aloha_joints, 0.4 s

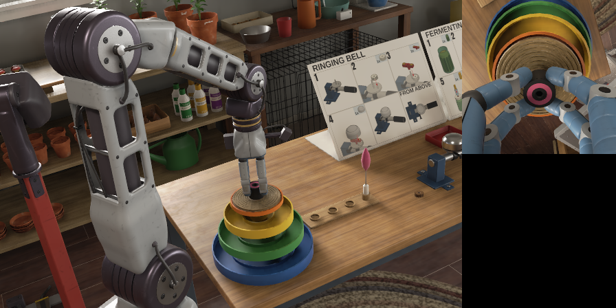R joints -3 -5 129 0 55 143, 637 16 186, 0 -1 -100, -76 -65 1, 13, tips 19 -14 146, 18 15 146, -18 13 146, -18 -12 146. Torso joints 351. Base. Camera -135 -679 835, 63 62 -48, 65 -75 -12
[-0.052, -0.085, 2.260, -0.008, 0.968, 2.487, 0.11, 0.019, -0.014, 0.146, 0.018, 0.015, 0.146, -0.018, 0.013, 0.146, -0.018, -0.012, 0.146, 0.351, 0.000, 0.000, 0.000]

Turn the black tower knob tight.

[-0.050, -0.081, 2.255, -0.005, 0.972, 2.828, 0.16, 0.019, -0.020, 0.146, 0.018, 0.020, 0.146, -0.018, 0.018, 0.146, -0.018, -0.019, 0.146, 0.351, 0.000, 0.000, 0.000]
